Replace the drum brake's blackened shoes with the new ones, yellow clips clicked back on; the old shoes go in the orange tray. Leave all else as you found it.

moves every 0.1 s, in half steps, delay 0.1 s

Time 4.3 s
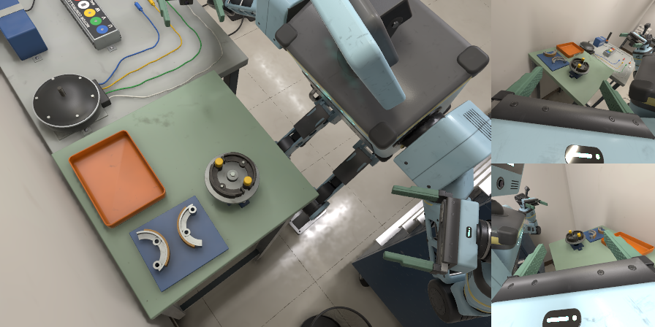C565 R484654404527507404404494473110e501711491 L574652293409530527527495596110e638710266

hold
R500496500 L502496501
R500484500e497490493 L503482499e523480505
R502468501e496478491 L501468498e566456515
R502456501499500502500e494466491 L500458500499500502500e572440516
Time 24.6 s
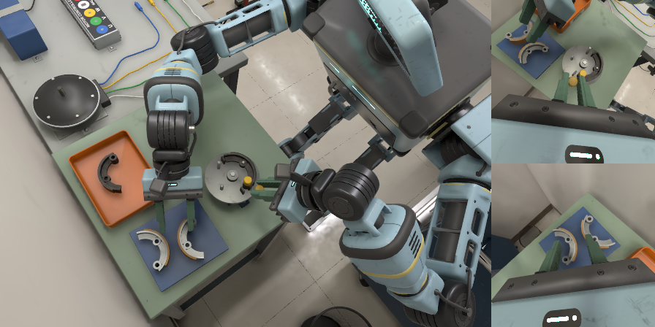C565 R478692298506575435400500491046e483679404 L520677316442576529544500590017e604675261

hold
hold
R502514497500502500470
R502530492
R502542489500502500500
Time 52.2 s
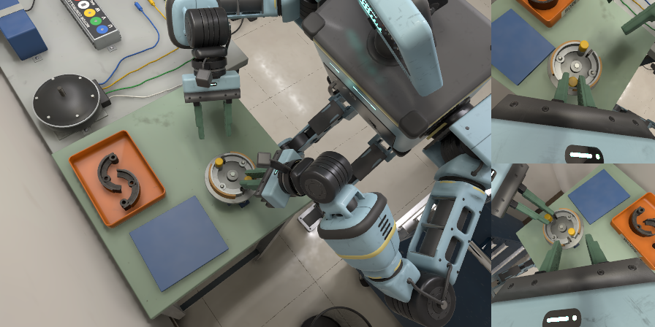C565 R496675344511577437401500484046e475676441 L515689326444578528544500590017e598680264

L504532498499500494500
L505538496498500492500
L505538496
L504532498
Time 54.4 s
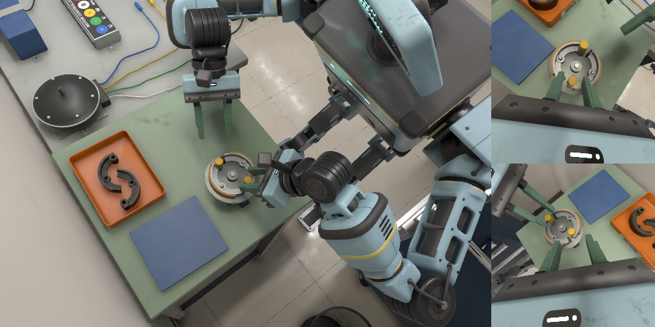C565 R496675344511577437401500484046e475676441 L516687326444578528544500590034e598680264

L534422483500500500528
L547420477
L552428476500500500536
L542446481
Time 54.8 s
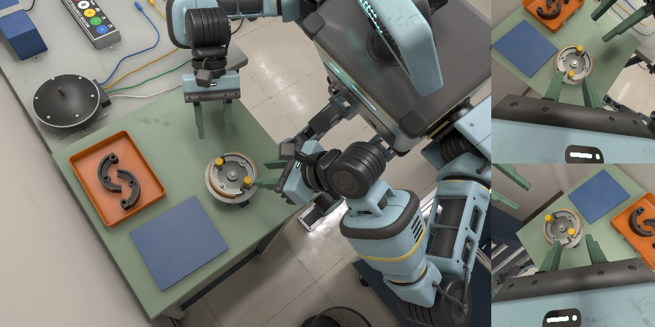C565 R496675344511577437401500484046e475676441 L524671322444578527544500590044e600671262

L529464487
L514482492
L504494498
hold
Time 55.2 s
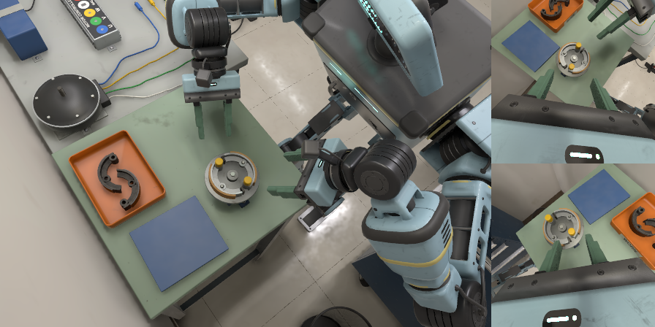C565 R496675344511577437401500484046e475676441 L529664319444578527544500590070e604666260

hold
hold
hold
hold
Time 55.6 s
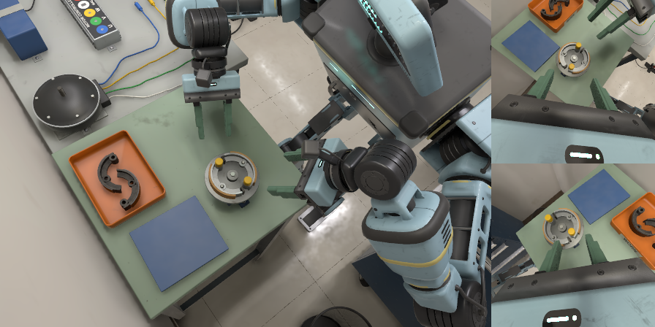C565 R496675344511577437401500484046e475676441 L529664319444578527544500590070e604666260

hold
hold
hold
hold
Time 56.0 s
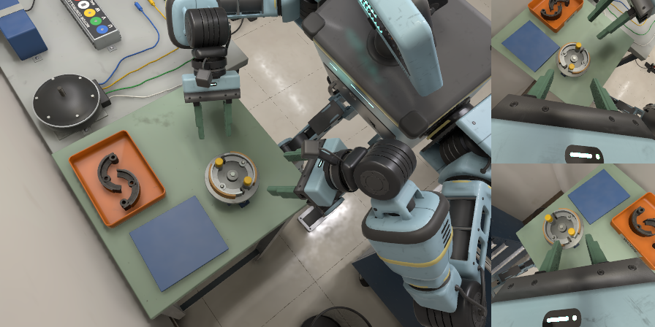C565 R496675344511577437401500484046e475676441 L529664319444578527544500590070e604666260

done
